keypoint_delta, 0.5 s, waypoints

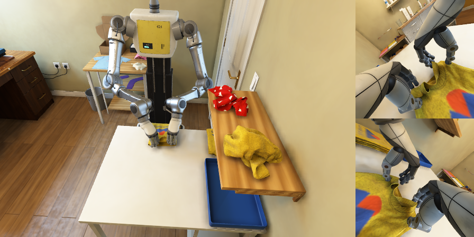R -121 877 788, 2 100 -2, 62 -3 -78, 33, tips 15 26 134, 24 75 135, 6 75 135, -11 75 131. L -9 876 805, -1 100 -3, 20 3 98, 32, tips 15 -27 134, 25 -75 135, 6 -75 135, -11 -75 131. Base. Camera 1697, 2 65 76, 100 -4 0

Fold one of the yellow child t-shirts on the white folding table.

R498495472501500499501500499t500500500i500501500m500500500r500500500 L503496471500499495502499504t500500500i500500500m500500500r500500500
